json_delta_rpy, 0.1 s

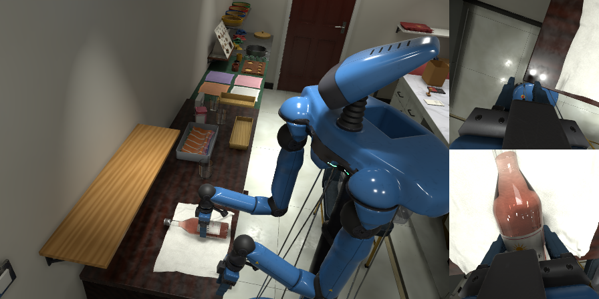R 380 -306 37, 0 -1 -100, -43 -90 0, 75. L 415 44 106, 31 0 -95, -32 -94 -10, 40. Base. Camera 706 730 1247, -29 -77 -57, -95 30 7

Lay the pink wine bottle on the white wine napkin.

{"right": {"position": {"x": 0.3, "y": 0.2, "z": 1.9}, "grip": 0.69}}
